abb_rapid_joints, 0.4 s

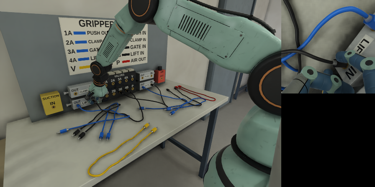R joints -11 51 76 -18 19 25, 691 113 52, 46 0 -89, 89 0 46, 34, tips 0 28 102, 20 12 147, -20 12 147. Torso joints 281. Base. Camera -57 398 413, 72 -59 -37, -63 -77 -1
MoveAbsJ [-10.5,50.9,76.4,-17.6,19.4,25.1], vmax, fine, tool0;
g_MoveTo 33.8;
Set_thumb [0.0,28.4,102.3];
Set_index [19.7,11.9,146.7];
Set_middle [-20.1,11.7,146.7];
Set_torso [281.4];
Set_base [0.0,0.0,0.0];

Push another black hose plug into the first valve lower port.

MoveAbsJ [-12.8,45.4,81.4,-12.7,25.6,3.0], vmax, fine, tool0;
g_MoveTo 33.4;
Set_thumb [0.0,28.6,102.0];
Set_index [19.7,10.9,146.7];
Set_middle [-19.9,11.7,146.7];
